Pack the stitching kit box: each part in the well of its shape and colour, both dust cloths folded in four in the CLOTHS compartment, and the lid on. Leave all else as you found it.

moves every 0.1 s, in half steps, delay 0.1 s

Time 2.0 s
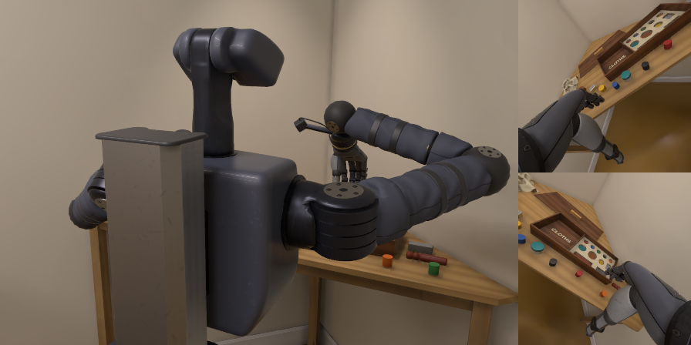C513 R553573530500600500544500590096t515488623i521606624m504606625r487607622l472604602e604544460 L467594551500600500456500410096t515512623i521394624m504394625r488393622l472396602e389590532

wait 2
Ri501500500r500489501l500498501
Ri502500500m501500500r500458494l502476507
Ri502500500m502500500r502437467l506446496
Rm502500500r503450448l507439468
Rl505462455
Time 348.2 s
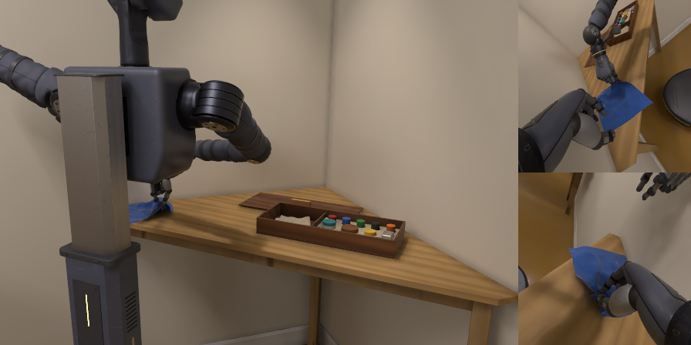C513 R413620645500600499403500524000t515541622i516555623m507545563r490543556l478542551e498560594 L356582644500600500403500475017t515475625i515431625m506457575r490460566l479461560e298489586

R530496502500504500500
R530496502
R532498500500504500500t502510497
R530498499
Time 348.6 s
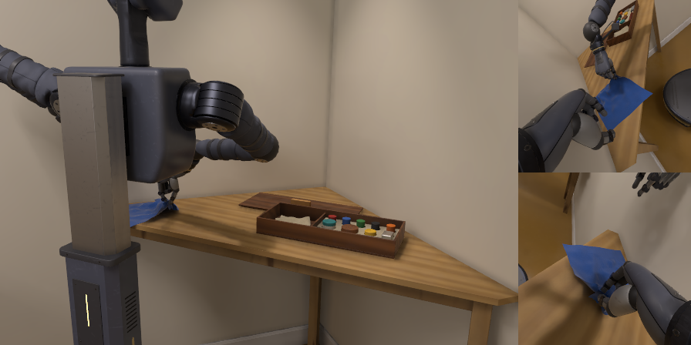C513 R420619646500600500403500526000t515541622i516555623m507545563r490543556l478542551e504558593 L356582644500600500403500475017t515475625i515431625m506457575r490460566l479461560e298489586

R528498498500502500500i502489496
R530500497501502498500t502510496
R531500495500502500500
R531500495500502500500t502511496i502488496
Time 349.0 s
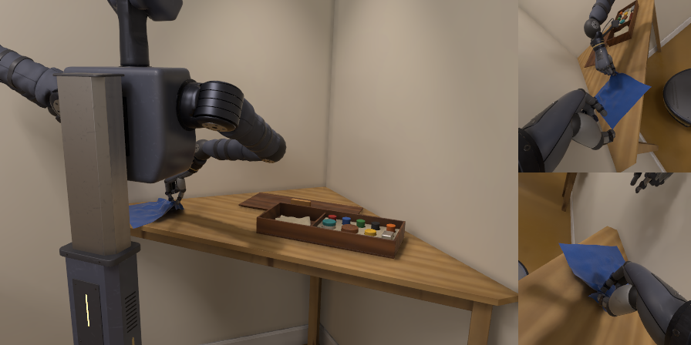C513 R427619645500600500404500528000t515541622i517555624m507545563r490543556l478542551e510558590 L356582644500600500403500475017t515475625i515431625m506457575r490460566l479461560e298489586

R531500495500502500500
R531500495500504500500
R529502494t502512496i502488495
R529502494498502499500
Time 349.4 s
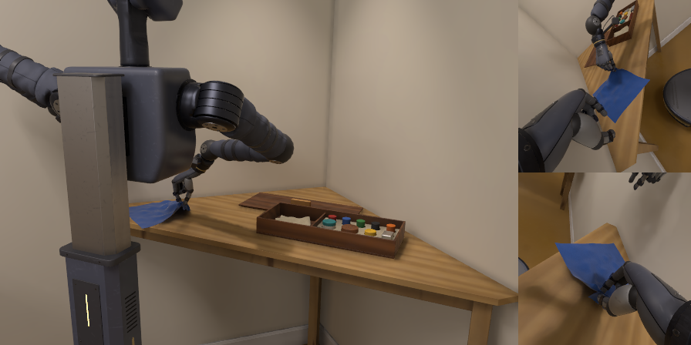C513 R434619644500600500405500530000t515540623i517555624m507545563r490543556l478542551e516558587 L356582644500600500403500475017t515475625i515431625m506457575r490460566l479461560e298489586

R530500492498502499500
R529500494500502500500
R529502494500502500500i501487495
R530502492500502500500
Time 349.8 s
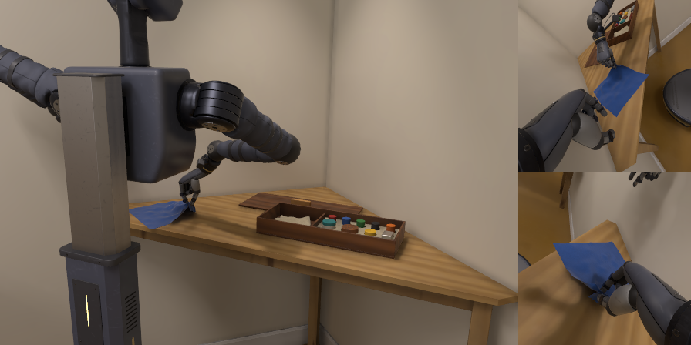C513 R440619642500600500405500532000t515540623i517555624m507545563r490543556l478542551e520558583 L356582644500600500403500475017t515475625i515431625m506457575r490460566l479461560e298489586

R532502493500502500500t502513495e523492485
R529500494500502500500
R529500494500502500500
R530502492500502500500
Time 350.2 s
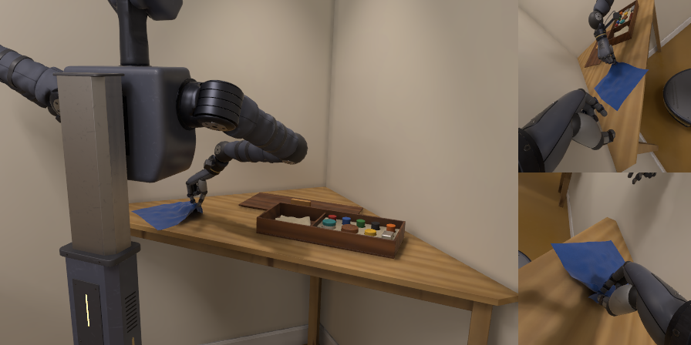C513 R446619641500600500406500533000t515540623i516555624m507545562r490543556l478542551e524557581 L356582644500600500403500475017t515475625i515431625m506457575r490460566l479461560e298489586

R530502492500502500500
R531500495500502500500
R526500494500502500500
R523502495
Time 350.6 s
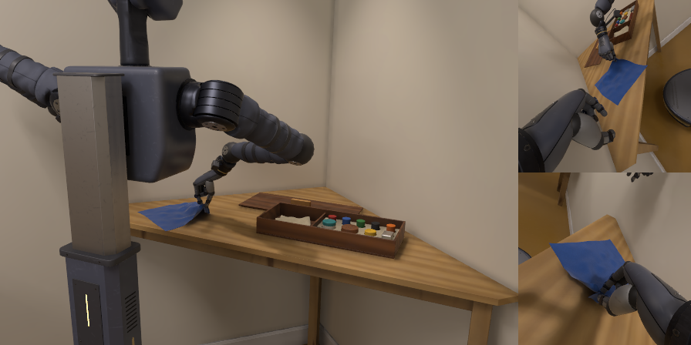C513 R453620639500600500406500535000t515540623i516555624m507545562r490543556l478542551e529557576 L356582644500600500403500475017t515475625i515431625m506457575r490460566l479461560e298489586

R515500496500502500500
R510500497
hold
R502500501
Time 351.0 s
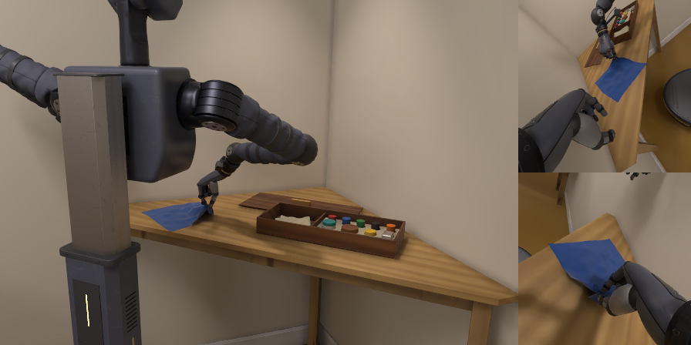C513 R456620639500600500407500536000t515540623i516555624m507545562r490543556l478542551e531556575 L356582644500600500403500475017t515475625i515431625m506457575r490460566l479461560e298489586

hold
hold
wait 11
L501500498
L503504495497500500500
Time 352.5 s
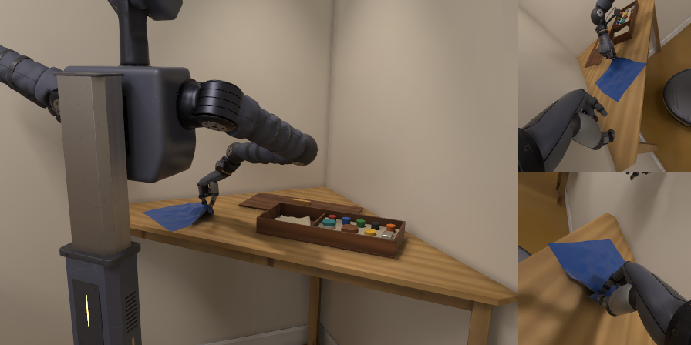C513 R456620639500600500407500536000t515540623i516555624m507545562r490543556l478542551e531556575 L356582644500600500403500475017t515475625i515431625m506457575r490460566l479461560e298489586

L507512487493502500500e499512509
L512522479489504502500e493522510
L518530471486504502500e492530514
L521536464482506504500e494534523
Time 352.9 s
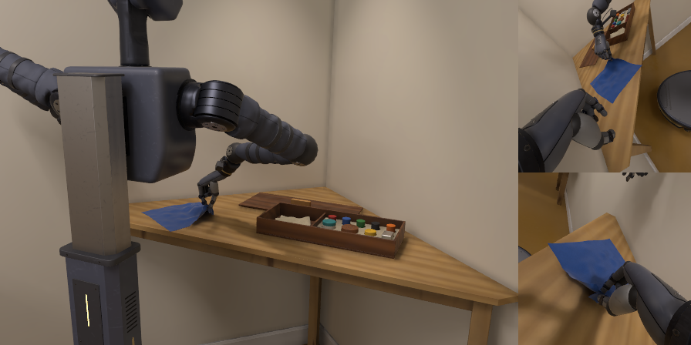C513 R456620639500600500407500536000t515540623i516555624m507545562r490543556l478542551e531557575 L358586640498600494403497477017t515475625i515431625m506457575r490460566l479461560e297491588

L525540459478508506500e493540527
L527544453477508508500e493548530
L527548448477508511500e495554531
L527550448478508514500e499558536
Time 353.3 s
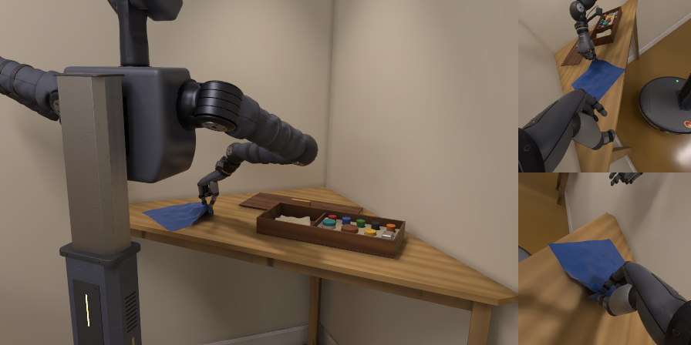C513 R456620639500600500407500536000t515540623i516555624m507545562r490543556l478542551e531557575 L363595630492597478402489484017t515475625i515431625m506457575r490460566l479461560e296500593

L529552449480508518500e502568538
L531552453485506521500e506574539
L535552458488504523500
L537550465495502524500
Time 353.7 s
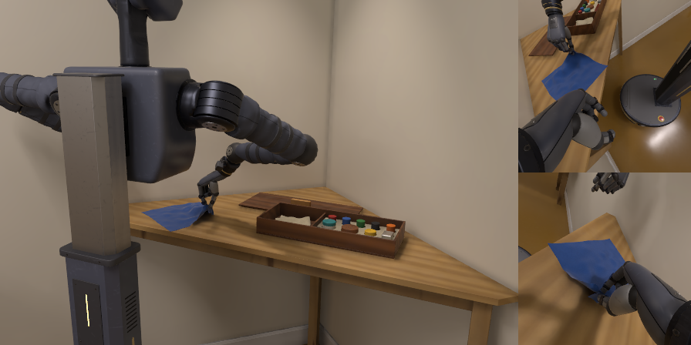C513 R456620639500600500407500536000t515540623i516555624m507545562r490543556l478542551e531557575 L369608618475590465405471492017t515475625i515431625m506457575r490460566l479461560e297519604

L540548472503498524500
L546542481509496521500
L554538490514492518500
L562532495520488514500e539574538
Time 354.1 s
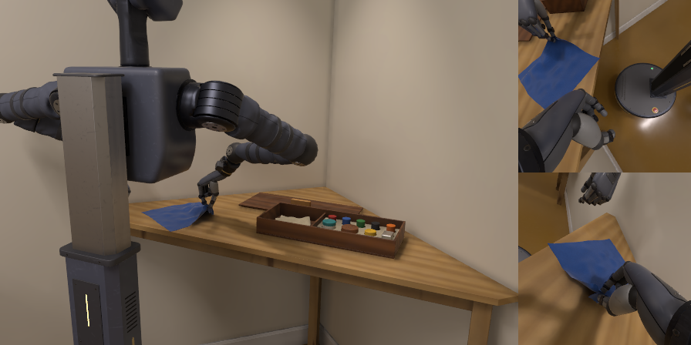C513 R456620639500600500407500536000t515540623i516555624m507545562r490543556l478542551e531557575 L377617613463587467410457489017t515475625i515431625m506457575r490460566l479461560e301532610

L568526502523484509500
L575516509528480503500
L579508510530476497500
L583500511529474491500e550560523
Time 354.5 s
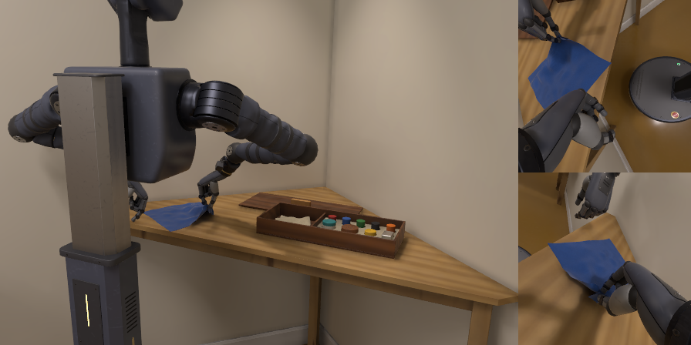C513 R456620639500600500407500536000t515540623i516555624m507545562r490543556l478542551e531557575 L395622615463591480416458466017t515475625i515431625m506457575r490460566l479461560e313553618

L583490511526472484500e551550522
L581482511526472481500e547546517
L575478509522474479500e546544511
L569474507519476477500e540538509
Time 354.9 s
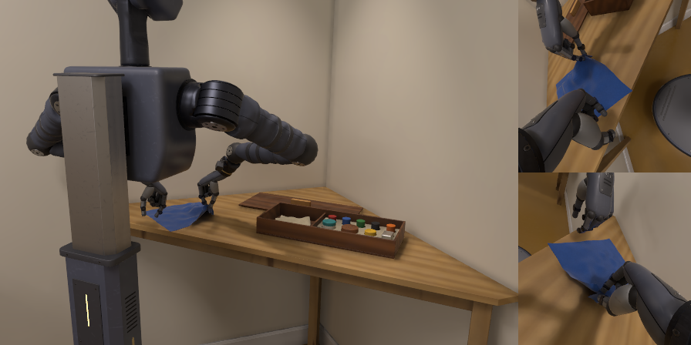C513 R456620639500600500407500536000t515540623i516555624m507545562r490543556l478542551e531557575 L411619617477597490420475445017t515475625i515431625m506457575r490460566l479461560e322561621

L560474506516478477500e537532507
L551474504512480479500e533526506
L540478502508484481500e527518504
L529482501507490487500
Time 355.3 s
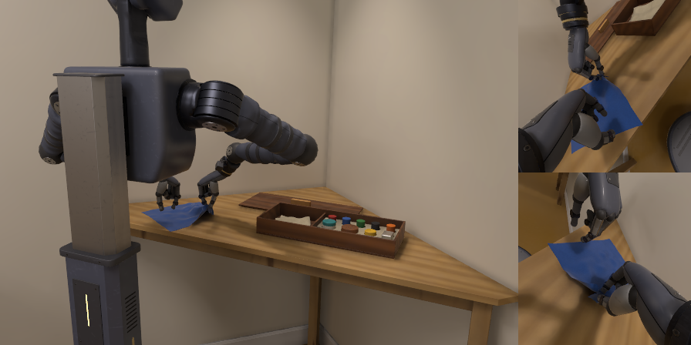C513 R456620639500600500407500536000t515540623i516555624m507545562r490543556l478542551e531557575 L426613619496600498429496430017t515475625i515431625m506457575r490460566l479461560e331569623

L518488503504494491500
L509494501
hold
hold
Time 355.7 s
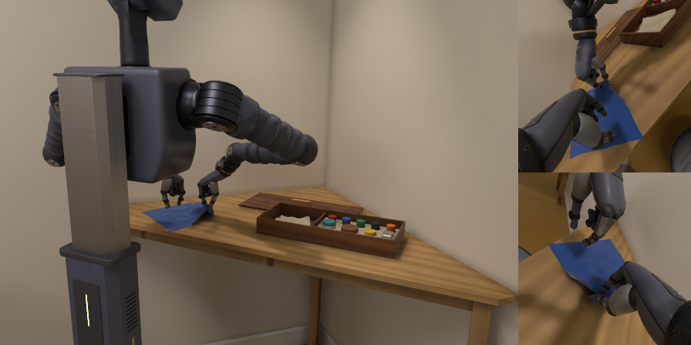C513 R456620639500600500407500536000t515540623i516555624m507545562r490543556l478542551e531557575 L428612619500600500431500428017t515475625i515431625m506457575r490460566l479461560e333570623

hold
L500502500
R501502498 L501504498t500501500
R501504498 L502510497
R501506498500498500500 L503514495t500502500i500499500
R501508498 L507518493500498500500
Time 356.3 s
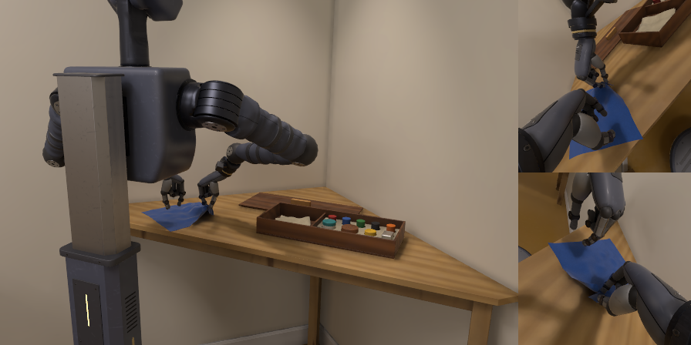C513 R456620639500600500407500536000t515540623i516555624m507545562r490543556l478542551e531557574 L429613619500600500431500428018t515476625i515430625m506457575r490460566l479461560e333571623

R501510496499498502500 L509520491t500502500i500498500
R502510497 L507522493
R502510497500498500500 L507522493t500502500i500498500
R502512497 L507522493
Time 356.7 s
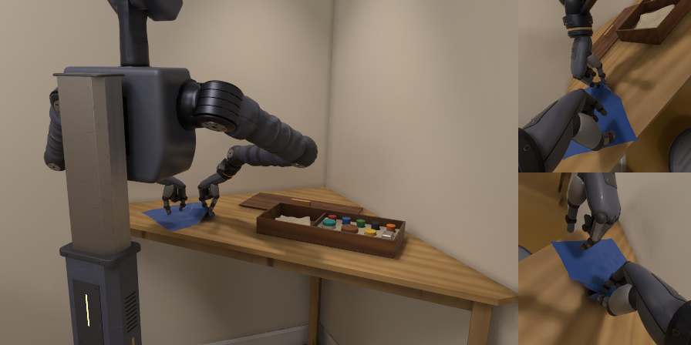C513 R456622638500600500406500534000t515540623i516555624m507545562r490543556l478542551e530558574 L430617617500600500431500427020t515478624i515429625m506457575r490460566l479461560e335574621

R502512497500498500500 L507522493502498501500i500498500
R502508497500498500500 L506520495i500499500
R501506498500498500500 L506514495
R501504498 L504510498
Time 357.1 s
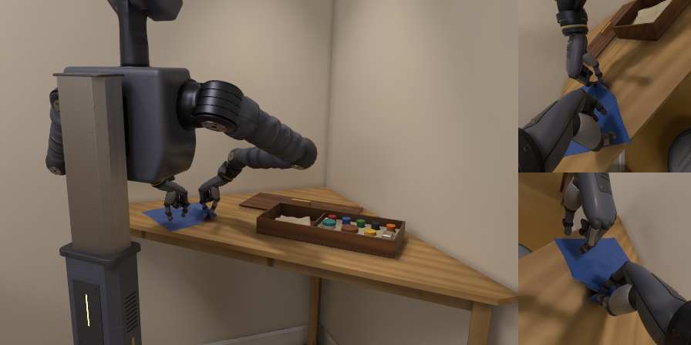C513 R457625638500600500406500533000t515540623i516555624m507545562r490543556l478542551e530559573 L432622616500600500432500427022t514479624i515427625m506457575r490460566l479461560e336577619

L503506500
R500500500
hold
hold
hold
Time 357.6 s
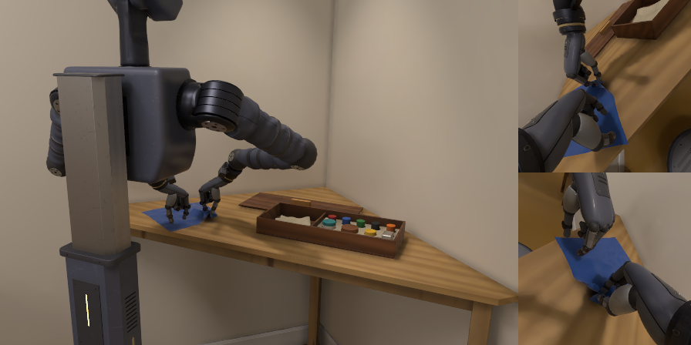C513 R457625637500600500405500532000t515540623i516555624m507545562r490543556l478542551e530559573 L432623616500600500432500427022t514479624i515427625m506457575r490460566l479461560e337577619

hold
L498502499
L500504500
L500506500e499496504
L500510500498500499500
L500514500
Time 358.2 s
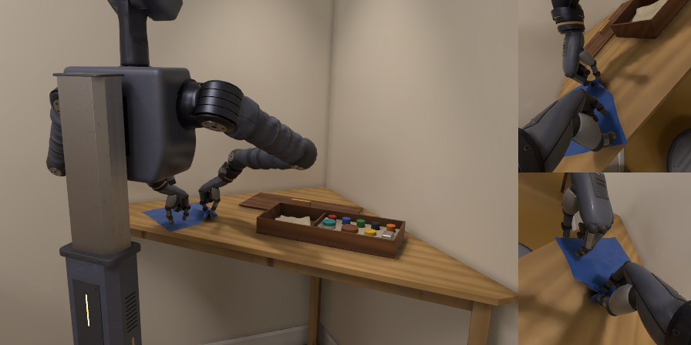C513 R457625637500600500405500532000t515540623i516555624m507545562r490543556l478542551e530559573 L432625615500600500432500427022t514479624i515427625m506457575r490460566l479461560e337577619

L500514500
L501512498
L500512500
L500508500
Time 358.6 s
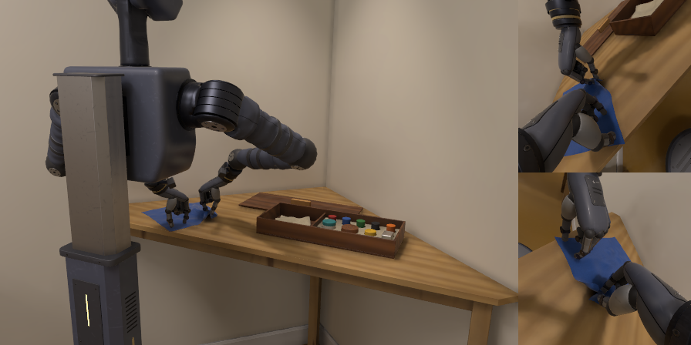C513 R457625637500600500405500532000t515540623i516555624m507545562r490543556l478542551e530559573 L432628615500600500432500427022t514479624i515427625m506457575r490460566l479461560e337578618

L498504499
hold
L500502500
hold
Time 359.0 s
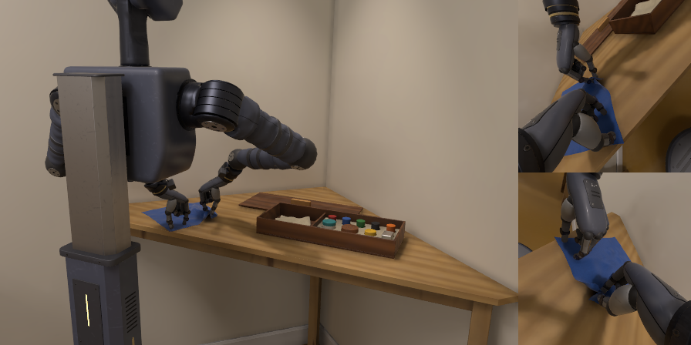C513 R457625637500600500405500532000t515540623i516555624m507545562r490543556l478542551e530559573 L432629615500600500432500427022t514479624i515427625m506457575r490460566l479461560e336578618

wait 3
L500502500
L500504500
hold
L498504499
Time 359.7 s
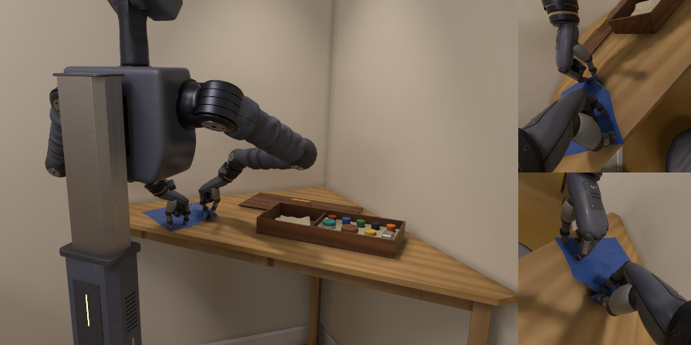C513 R457625637500600500405500532000t515540623i516555624m507545562r490543556l478542551e530559573 L432629615500600500432500427022t514479624i515427625m506457575r490460566l479461560e337578618

Lt501501500
Lt501496500i500503500
L500506500t501491499i501508499m500500498r500500498l500500498
Lt502485497i502514497m500500497r500500497l501500497
Lt501487497m500500497r500500497
Lt501490498i501509498m500500497r500500497l501499497
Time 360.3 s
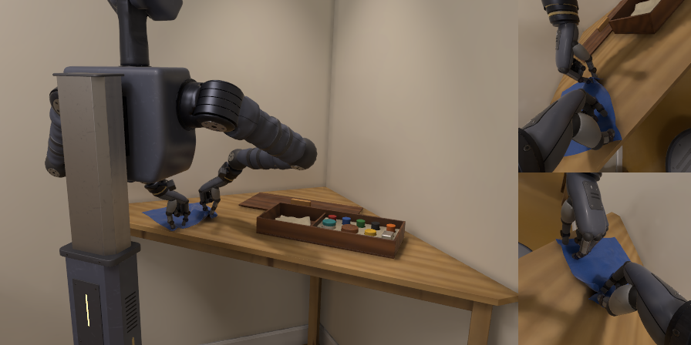C513 R457625637500600500405500532000t515540623i516555624m507545562r490543556l478542551e530559573 L432629615500600500432500427007t516469623i516437624m506457572r490460564l479461558e336578618

R500500500 Lt500498500i500502500m500500497r500500497
L498504499t499502501i499499501m500500497r500500497l500500498
Lt499504501i499498501m500500497r500500497l500500498
L498506499m500500497r500499498
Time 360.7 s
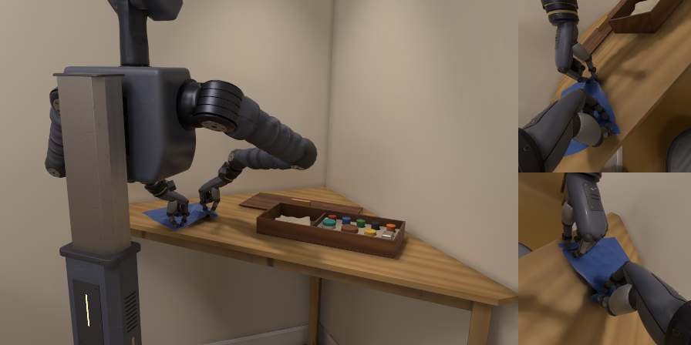C513 R457625637500600500405500532000t515540623i516555624m507545562r490543556l478542551e530559573 L433630616500600500432500427000t516464622i517440623m506457569r490460561l479460555e336578618

Lt500504501i499497501m500499499
Lr500499500l500500501
Lt500505502i499495502m500500502r500500502
Lt500507502m500500508r500501507l500501506
L497506500t500507502i499494502
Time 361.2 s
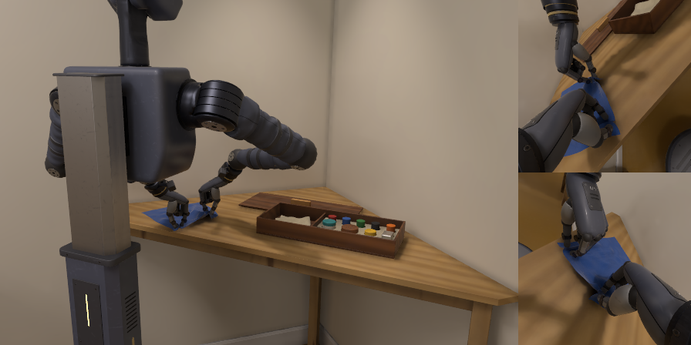C513 R457625637500600500405500532000t515540623i516555624m507545562r490543556l478542551e530559573 L433629615501600500432500427004t515466623i516439624m507456568r490459561l478460555e336578618

L497506500t500501501i500497501
L499506502t501493499i501505499m500500499r500500499l500500499
L499504502t501485496i502512496m500500497r500500497l501500497
Lt501484495i502515495
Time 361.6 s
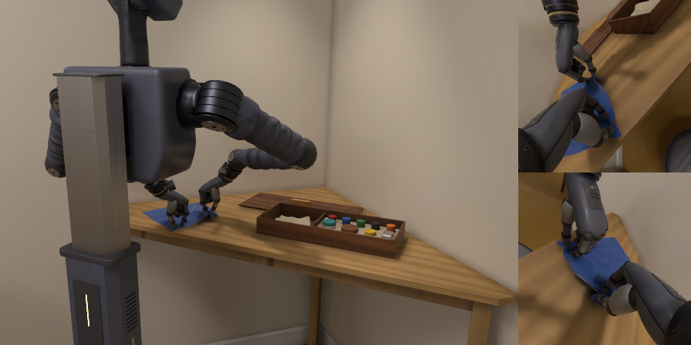C513 R457625637500600500405500532000t515540623i516555624m507545562r490543556l478542551e530559573 L432629615500600500432500427002t516465623i516440624m507456573r490460565l478461559e337578618

Lt501488496m500500497r500500497l501499497
L500504500m500500497r500500497
Lm500500497l500500498
Li502510497m500500497r500500497l500500498
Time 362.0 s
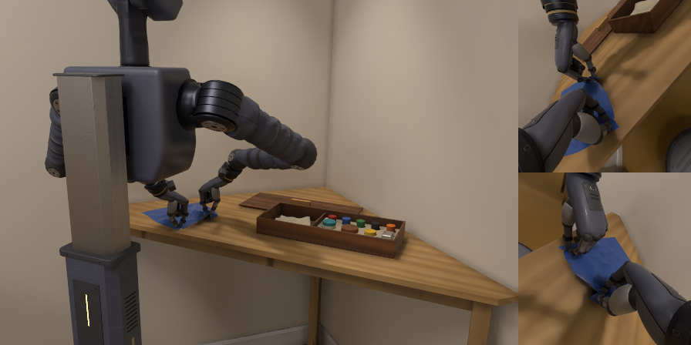C513 R457625637500600500405500532000t515540623i516555624m507545562r490543556l478542551e530559573 L432630615500600500432500427000t516459622i517445623m507456570r491460561l479460555e337578618

Li502509497m500500497l500500498
L499506502t501491497i501508497m500500497r500499497l500499498
Lt501489496i501510496m500500497l500499498
Lm500500497
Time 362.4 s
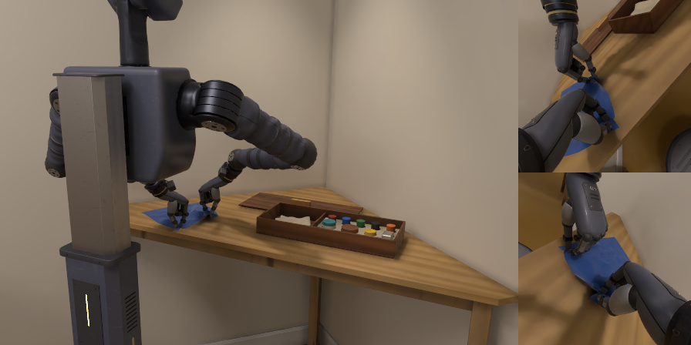C513 R457625637500600500405500532000t515540623i516555624m507545562r490543556l478542551e530559573 L432630615500600500432500427000t516460622i517445623m507456566r491460558l479460553e336578618

Lm500499498r499499499l500499499
L499504502
Lr499499499
Lr500499499
Lr500498499
L500506500
hold
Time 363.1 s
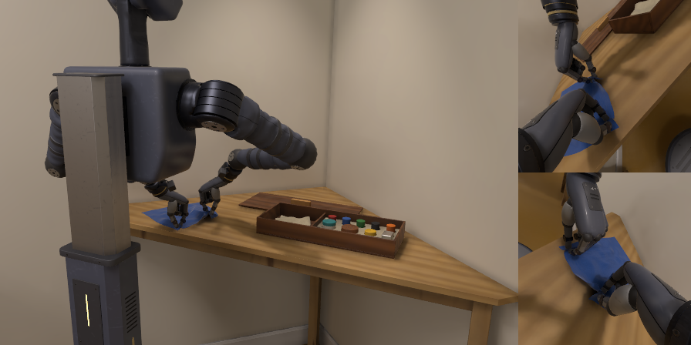C513 R457625637500600500405500532000t515540623i516555624m507545562r490543556l478542551e530559573 L433630615500600500432500427000t516460622i517445623m507455563r490457556l478459551e336578618

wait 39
L499502502
R500498500 L499498502
R500492500500498500500 L499492502i502511496
R500488500 L500484503500502500500t501488496
R501484498500498500500 L499474504
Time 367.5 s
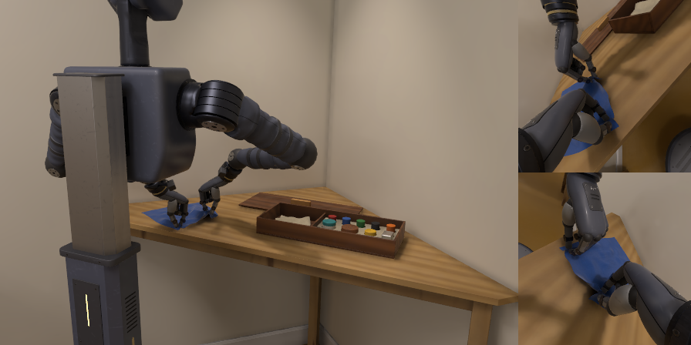C513 R457624637500600500405500532000t515540623i516555624m507545562r490543556l478542551e530559573 L432629615500600500432500427000t516460622i516445623m507455563r490457556l478459551e336578618

R504482498500498500500 L499470504500502500500
R504478498500498500500 L501468506500504500500i502512495
R504478498500496500500e508482503 L501468506500508500500t501488495
R505476496500496500500 L500468507500510500500
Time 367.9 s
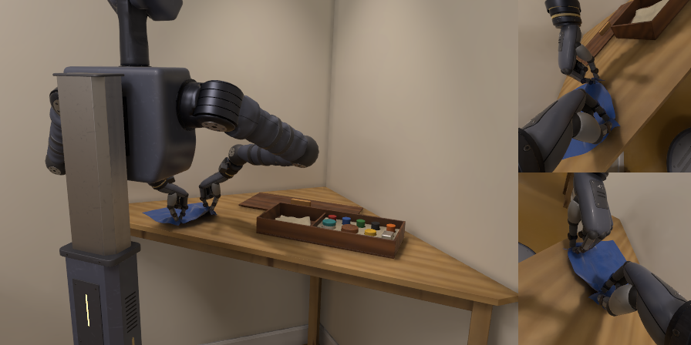C513 R457620637500600500405500530000t515540623i516555624m507545562r490543556l478542551e531557573 L432623617500600500430500428000t516459622i517445623m507455563r490457556l478459551e336576620

R505476496500496500500 L500470507500510500500
R503480495 L500474507500508500500
R502482497500498500500 L499480504500508500500
R504488498 L500486503
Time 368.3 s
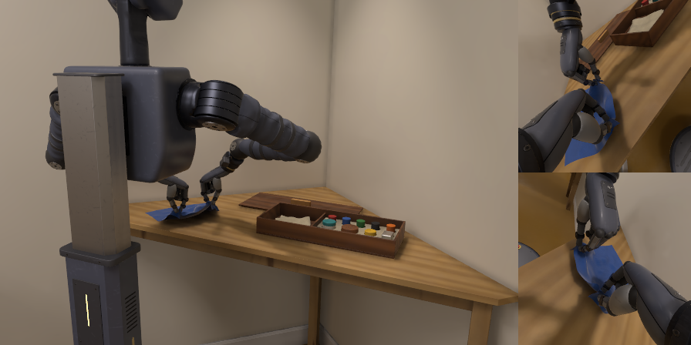C513 R458615636500600500404500528000t514540623i516555624m507545562r490543556l478542551e533554573 L432616618500600500425500433000t516459622i517445623m507455563r490457556l478459551e335572623

R501494498 L500492503
hold
R500498500 L500498500500502500500
hold
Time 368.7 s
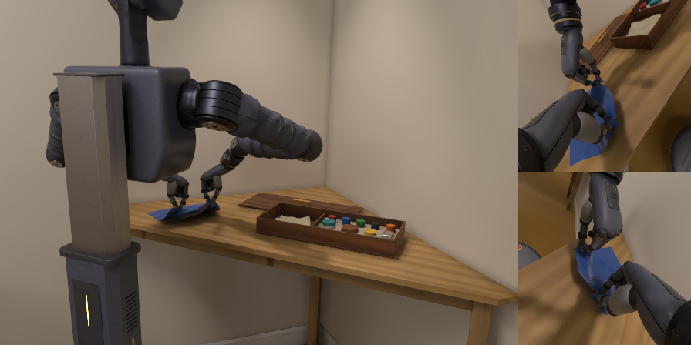C513 R459614636500600500404500527000t514540623i516555624m507545562r490543556l478542551e534553573 L432614619500600500424500435000t516459622i517445623m507455563r490457556l478459551e335571624

hold
R501498498 L499500502
R503496500 L500496503500502500500
R504490501 L501490506500504500500
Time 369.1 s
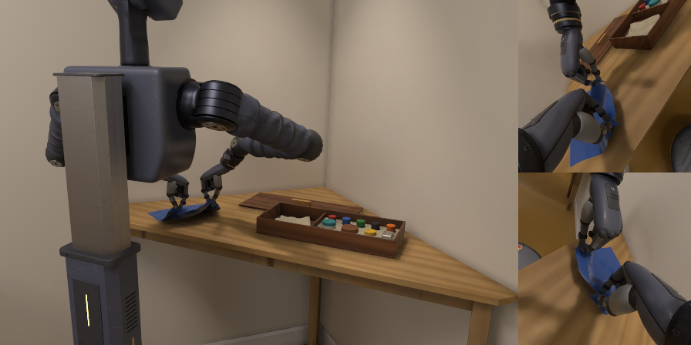C513 R459613636500600500404500527000t514540623i516555624m507545562r490543556l478542551e534553573 L432614619500600500423500436000t516459622i517445623m507455563r490457556l478459551e335570624

R507486500 L501486508500508500500
R507482500500502500500 L503480512500510500500
R510478500500504500500 L504476515500512500500
R512476501 L504474515500514500500
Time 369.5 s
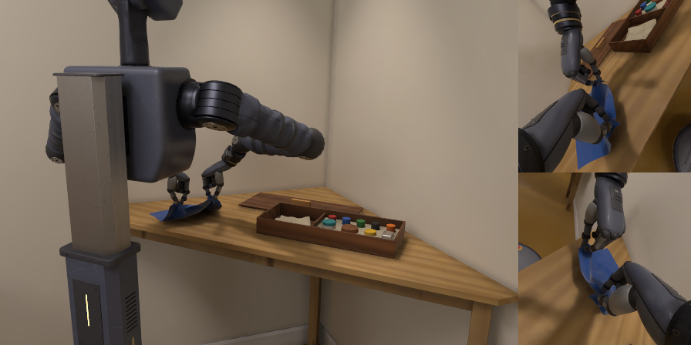C513 R460610636500600500404500528000t515540623i516555624m507545562r490543556l478542551e535552573 L433610621500600500419500441000t516459622i517445623m507455563r490457556l478459551e334568626

R512474501500502500500 L504474518500514500500
R512474501 L504474518500514500500
R510476500498504499500 L504476515500514500500e499472519
R511476498 L504474515500512500500
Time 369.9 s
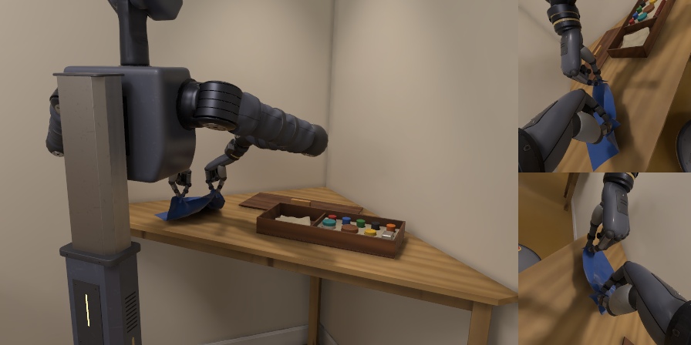C513 R463604636500600500405500531000t514540623i516555624m507545562r490543556l478542551e538548571 L434604625500600500413500451000t516459622i517445623m507455563r490457556l478459551e333561631

R511474498500502500500 L504474515500512500500
R510474497500504500500 L504474515500514500500
R508474496500506500500 L506474516500514500500
R507474493500506500500 L504474515500514500500
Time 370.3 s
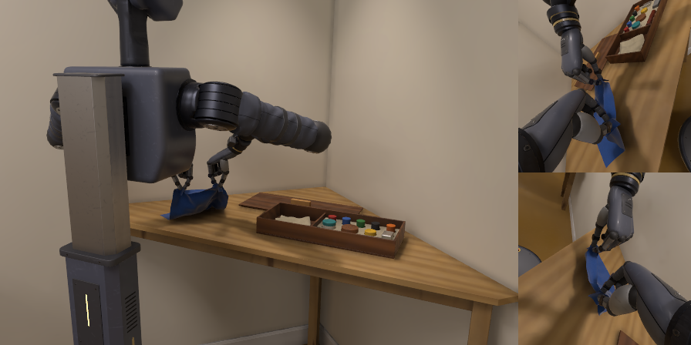C513 R465599635500600500406500533000t515540623i516555624m507545562r490543556l478542551e539546570 L435599628500600500409500459000t516459622i517445623m507455563r490457556l478459551e333557633

R507474493500506500500e514480490 L505472513500516500500
R509474491500508500500 L505472513498516499500
R507474490500508500500 L505472513498516499500
R506472492500508500500 L506472512500516500500
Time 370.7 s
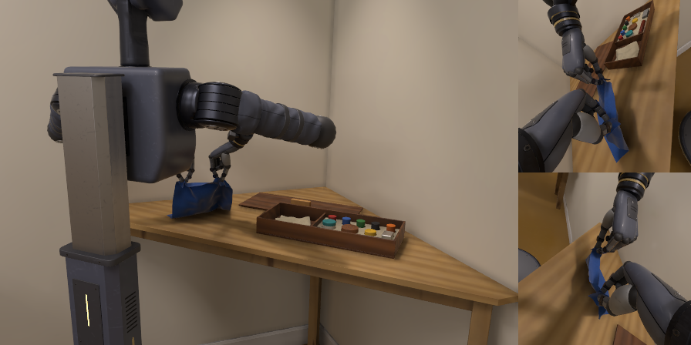C513 R467593634500600500408500538000t515540623i516555624m507545562r490543556l478542551e542543568 L436593631500600500405500470000t516459622i517445623m507455563r490457556l478459551e333552635

R506472492500506500500 L505474511500516500500
R507472490500506500500 L505474511500514500500
R505472489500508500500 L505472511500514500500
R504474488500508500500 L504472508500514500500
